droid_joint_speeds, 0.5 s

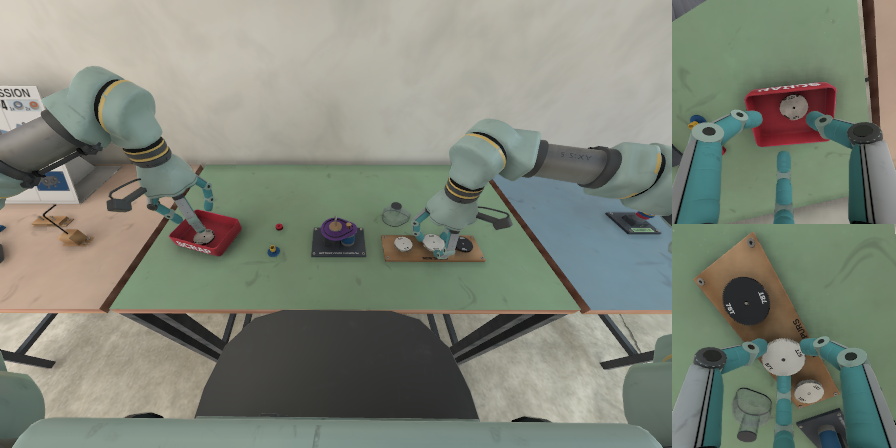R joints 97 50 -95 119 -120 107 94, 427 -230 30, 0 0 -100, -50 86 0, 42, tips 0 -29 146, 25 14 146, -26 15 146. L joints 91 59 -76 111 -131 130 103, 448 321 90, 1 0 -100, -14 99 0, 58, tips 0 37 147, 32 -18 147, -32 -18 146. Torso joints 262. Base. Head 0 48. Camera 104 1 455, 66 0 -75, 1 -100 0

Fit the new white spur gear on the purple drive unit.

[0.22, -0.25, 0.10, -0.10, 0.17, 0.19, -0.15, 0.81, 0.000, 0.000, 0.000, 0.000, 0.000, 0.000, 0.002, -0.002, -0.002, 0.04, -0.20, 0.08, 0.19, 0.06, 0.09, 0.16, 0.59, 0.000, 0.000, 0.000, 0.000, 0.000, 0.000, 0.000, 0.000, 0.000, 0.000, 0.000, 0.000, 0.000, 0.00, 0.00]
